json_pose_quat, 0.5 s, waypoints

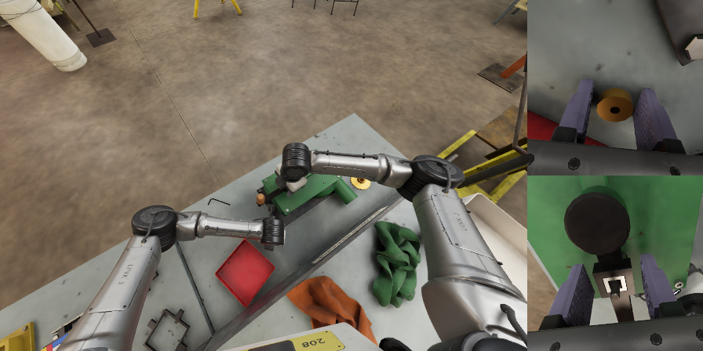R 438 -136 174, 0 1 -100, -92 -39 0, 48. L 289 -51 13, 0 0 -100, -36 -93 0, 42. Base. Camera 220 -11 753, 42 -8 -90, -18 -98 0
{"right": {"position": [0.438, -0.136, 0.174], "rotation": [0.003, -0.833, 0.554, 0.001], "gripper": 0.048}, "left": {"position": [0.289, -0.051, 0.013], "rotation": [0.002, -0.983, 0.182, 0.002], "gripper": 0.042}, "base": [0.000, 0.000, 0.000]}

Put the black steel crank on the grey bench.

{"right": {"position": [0.438, -0.135, 0.174], "rotation": [0.001, -0.833, 0.554, 0.001], "gripper": 0.000}, "left": {"rotation": [0.002, -0.983, 0.182, 0.001]}}
